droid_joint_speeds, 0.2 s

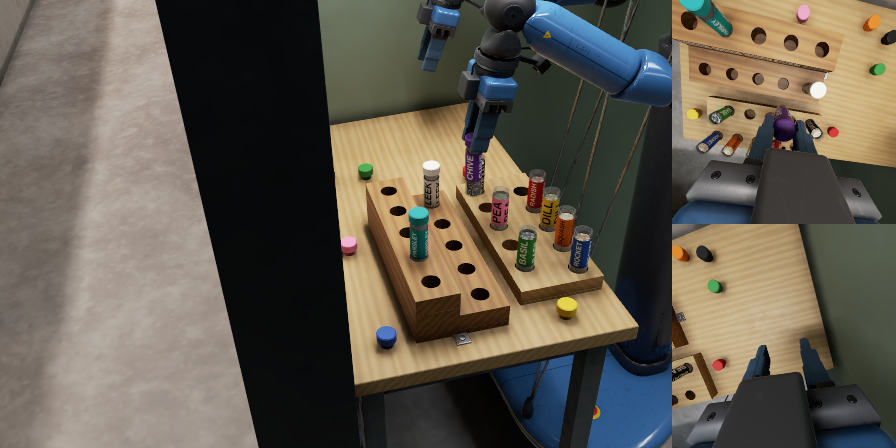R joints 9 -23 136 0 -96 0, 342 -256 174, 29 -4 -96, -15 -99 0, 44. L joints -18 -8 130 -3 -111 14, 389 127 201, 20 -2 -98, -4 -100 1, 29. Torso joints 843. Base. Camera 808 1117 832, -14 -79 -60, -97 23 -8

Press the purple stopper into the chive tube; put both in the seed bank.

[0.00, 0.01, -0.01, 0.00, 0.00, 0.00, 0.53, 0.48, 0.53, -0.38, 0.11, -0.12, -0.43, 0.79, 0.000, 0.000, 0.000, 0.00]
